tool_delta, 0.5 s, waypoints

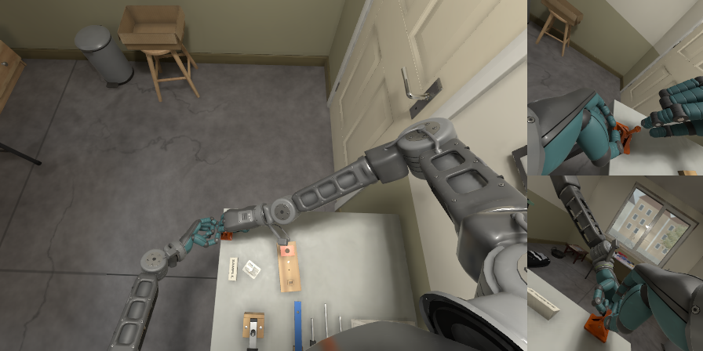R -112 775 116, -42 91 -7, -90 -42 -7, 17, tips 15 24 124, 16 69 126, 6 43 74, -10 40 66. L -143 834 119, 93 38 3, 15 -30 -94, 1, tips 17 -35 106, 18 -59 108, 6 -43 75, -10 -40 66. Base. Camera 844, 0 93 36, 100 0 0

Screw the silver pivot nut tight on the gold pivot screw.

R499498509506501489500t500500500i500500500m500500500r500500500 L500501500500500500499t500500500i500500500m500500500r500500500 B500500500
